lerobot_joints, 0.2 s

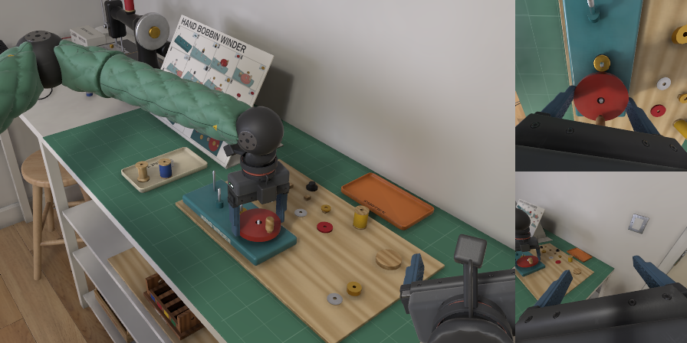R joints 13 56 20 138 -114 60 -10, 626 -396 300, 89 42 -17, 45 -79 43, 110. L joints 99 34 -99 109 -84 84 146, 713 41 56, 0 0 -100, 95 -32 0, 88. Torso joints 498. Camera 129 -547 716, 59 60 -54, 71 -70 1
{"right_j1.pos": 13.5, "right_j2.pos": 55.7, "right_j3.pos": 20.3, "right_j4.pos": 138.1, "right_j5.pos": -113.8, "right_j6.pos": 60.0, "right_j7.pos": -9.8, "right_grip.pos": 100, "left_j1.pos": 99.0, "left_j2.pos": 33.7, "left_j3.pos": -98.6, "left_j4.pos": 108.9, "left_j5.pos": -84.4, "left_j6.pos": 84.1, "left_j7.pos": 145.9, "left_grip.pos": 80, "t1.pos": 498.4}

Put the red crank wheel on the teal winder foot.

{"right_j1.pos": 13.5, "right_j2.pos": 55.7, "right_j3.pos": 20.3, "right_j4.pos": 138.1, "right_j5.pos": -113.8, "right_j6.pos": 60.0, "right_j7.pos": -9.8, "right_grip.pos": 100, "left_j1.pos": 98.6, "left_j2.pos": 33.7, "left_j3.pos": -98.7, "left_j4.pos": 108.9, "left_j5.pos": -84.8, "left_j6.pos": 83.8, "left_j7.pos": 145.8, "left_grip.pos": 71, "t1.pos": 498.4}
